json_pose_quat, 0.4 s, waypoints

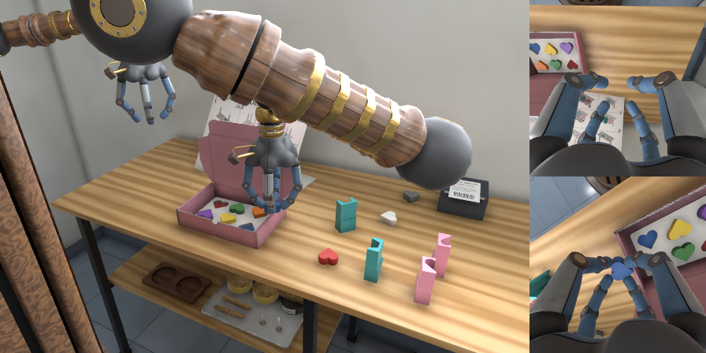R 475 -192 914, -10 -5 -99, 94 33 -11, 35, tips 0 -27 179, 29 0 178, 0 28 179, -26 0 178. L 513 233 1083, -1 0 -100, -72 69 1, 53, tips 0 36 179, 36 0 179, 0 -36 178, -37 0 179. Base. Camera -242 -589 1425, 76 45 -47, 48 -87 -4
{"right": {"position": [0.475, -0.192, 0.914], "rotation": [0.028, -0.577, -0.815, 0.049], "gripper": 0.035, "thumb": [0.000, -0.027, 0.179], "index": [0.029, 0.000, 0.178], "middle": [0.000, 0.028, 0.179], "ring": [-0.026, 0.000, 0.178]}, "left": {"position": [0.513, 0.233, 1.083], "rotation": [0.003, 0.392, -0.920, -0.002], "gripper": 0.053, "thumb": [0.000, 0.036, 0.179], "index": [0.036, 0.000, 0.179], "middle": [0.000, -0.036, 0.178], "ring": [-0.037, 0.000, 0.179]}, "base": [0.000, 0.000, 0.000]}

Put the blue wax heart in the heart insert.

{"right": {"position": [0.466, -0.166, 0.915], "rotation": [0.019, -0.763, -0.640, 0.091], "gripper": 0.020, "thumb": [0.000, -0.018, 0.174], "index": [0.015, 0.000, 0.171], "middle": [0.000, 0.014, 0.172], "ring": [-0.014, 0.002, 0.172]}, "left": {"gripper": 0.054, "index": [0.036, 0.000, 0.178], "middle": [0.000, -0.036, 0.179]}}
